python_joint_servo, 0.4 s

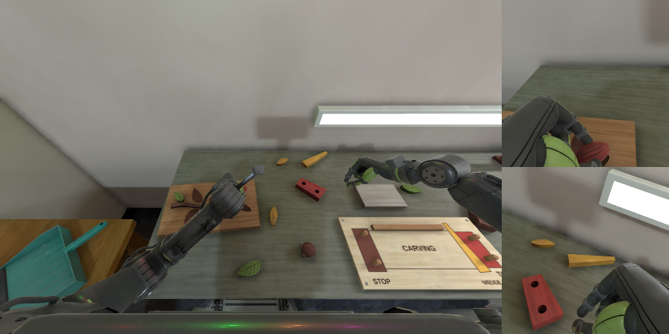R joints 2 78 -9 113 81 -47 27, 438 -337 866, -2 38 -93, 100 4 -1, 0, tips 15 38 124, 16 56 126, 7 43 74, -10 40 66, -21 39 60. L joints 22 12 -48 123 -12 -104 88, 434 38 822, 24 -33 -91, -81 -58 -1, 9, tips 16 -29 124, 17 -61 125, 6 -45 63, -10 -43 56, -22 -42 51. Torso joints 363. Base. Head 0 49. Camera 99 -2 1329, 66 0 -75, 0 -100 0
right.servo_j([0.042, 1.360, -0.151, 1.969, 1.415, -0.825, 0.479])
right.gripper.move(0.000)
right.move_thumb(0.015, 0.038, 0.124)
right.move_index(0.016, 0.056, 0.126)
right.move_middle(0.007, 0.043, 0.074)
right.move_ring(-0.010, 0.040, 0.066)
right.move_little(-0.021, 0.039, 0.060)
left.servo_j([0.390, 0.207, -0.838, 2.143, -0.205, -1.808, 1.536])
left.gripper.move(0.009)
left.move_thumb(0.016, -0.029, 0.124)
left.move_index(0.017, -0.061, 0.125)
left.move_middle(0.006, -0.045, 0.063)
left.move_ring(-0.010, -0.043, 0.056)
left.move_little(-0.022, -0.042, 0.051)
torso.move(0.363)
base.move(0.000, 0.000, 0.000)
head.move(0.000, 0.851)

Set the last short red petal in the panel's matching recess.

right.move_thumb(0.015, 0.038, 0.125)
right.move_middle(0.007, 0.043, 0.075)
right.move_ring(-0.010, 0.040, 0.067)
left.servo_j([0.349, 0.213, -0.854, 2.087, -0.260, -1.747, 1.585])
left.gripper.move(0.000)
left.move_thumb(0.018, -0.046, 0.119)
left.move_index(0.018, -0.046, 0.119)
left.move_little(-0.021, -0.042, 0.051)
head.move(0.000, 0.849)
